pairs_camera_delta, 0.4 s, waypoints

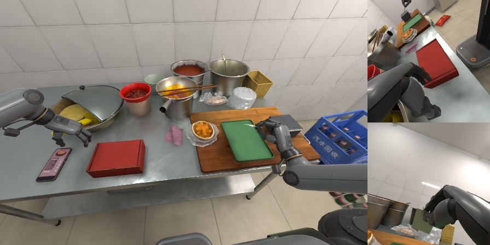R 326 20 595, -39 -28 88, 14 -96 -25, 0, tips 17 42 123, 24 53 124, 6 54 124, -14 43 56. L -461 88 582, -24 72 65, -93 2 -36, 66, tips 17 -5 124, 27 -88 125, 6 -88 125, -13 -40 67. Base. Head -8 46. Camera 626, 0 -69 -72

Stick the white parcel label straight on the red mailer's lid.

R: position x=-129 y=+4 z=-6 rotation rx=-4.3 ry=+0.7 rz=+6.2 thumb thumb_x=+2 thumb_y=+11 thumb_z=-4 index index_x=-1 index_y=-8 index_z=-3 middle middle_x=+0 middle_y=-5 middle_z=-2 ring ring_x=+0 ring_y=+0 ring_z=+0 | L: position x=+0 y=+0 z=+0 grip=-1 thumb thumb_x=+0 thumb_y=+0 thumb_z=+0 index index_x=+0 index_y=+0 index_z=+0 middle middle_x=+0 middle_y=+1 middle_z=+0 ring ring_x=+0 ring_y=+0 ring_z=+0 | base forward=+0 left=+0 turn_left=+0.0
